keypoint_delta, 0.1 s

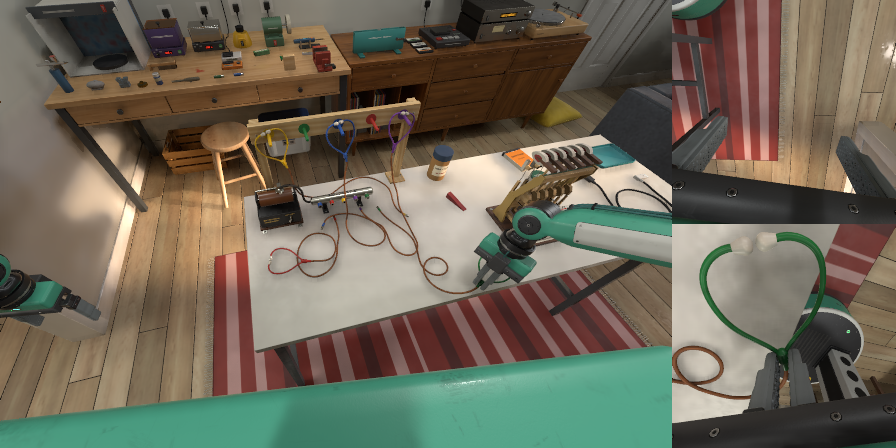R 364 647 319, -21 96 -19, 66 0 -75, 10. L -593 614 219, 0 100 0, -99 0 -10, 110. Base. Head -6 52. Camera 690, 0 79 61, 100 0 0

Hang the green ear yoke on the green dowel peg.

R496440501512502491502502507 L500500499499500501499500501 B500500500 E501501
